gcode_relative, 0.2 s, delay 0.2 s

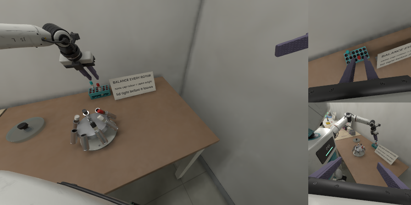R 370 -179 415, -4 87 -48, 100 0 -8, 128. L 587 509 162, 41 17 -90, 42 -91 2, 30. Base. Camera 150 21 473, 70 18 -69, 25 -97 0

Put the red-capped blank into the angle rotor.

T2 G91 G1 X1.6 Y0.7 Z-4.0
